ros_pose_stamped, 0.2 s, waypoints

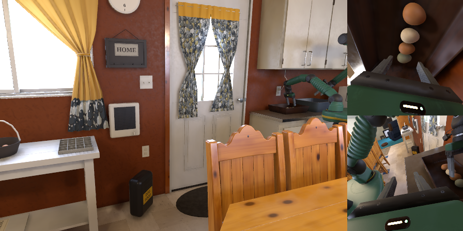R 377 -12 1032, -8 90 -42, 99 5 -9, 56. L 622 73 893, 0 -40 -92, 100 0 0, 77. Base. Camera -1296 2353 1307, 90 -38 -20, -39 -92 0
right_pose: {position: {x: 0.3771, y: -0.0117, z: 1.0324}, orientation: {x: -0.600, y: -0.592, z: -0.343, w: 0.414}}
right_gripper: {position: 0.0555}
left_pose: {position: {x: 0.6224, y: 0.0728, z: 0.8925}, orientation: {x: 0.692, y: 0.693, z: -0.145, w: 0.142}}
left_gripper: {position: 0.0766}
base: {forward: 0.0000, left: 0.0000, turn_left: 0.000}

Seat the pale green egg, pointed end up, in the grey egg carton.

right_pose: {position: {x: 0.3770, y: -0.0118, z: 1.0323}, orientation: {x: -0.600, y: -0.592, z: -0.343, w: 0.414}}
left_pose: {position: {x: 0.6226, y: 0.0727, z: 0.8928}, orientation: {x: 0.692, y: 0.693, z: -0.145, w: 0.142}}
base: {forward: 0.0000, left: -0.0002, turn_left: 0.000}
